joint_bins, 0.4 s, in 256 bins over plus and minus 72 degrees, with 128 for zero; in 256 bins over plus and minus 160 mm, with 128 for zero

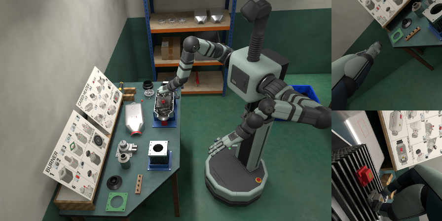R joints 127 -3 -4 121 34 20 26, 450 -366 977, -14 -39 -91, 88 -47 7, 2, tips 12 28 105, 13 49 106, 6 37 57, -9 35 51. L joints 152 74 49 118 68 -6 -60, 453 329 1154, -1 0 -100, -97 26 1, 25, tips 46 -87 63, 22 -121 81, 4 -129 85, -15 -122 82. Torso joints 823. Base. Camera 959 849 2060, -29 -67 -68, -89 45 -7

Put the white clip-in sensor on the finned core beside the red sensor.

128 127 129 127 129 126 130 1 128 128 128 128 128 128 128 128 128 128 128 128 128 128 128 128 128 128 128 80 128 128 128 128 128 128 128 128 128 128 128 128 128 128 128 128
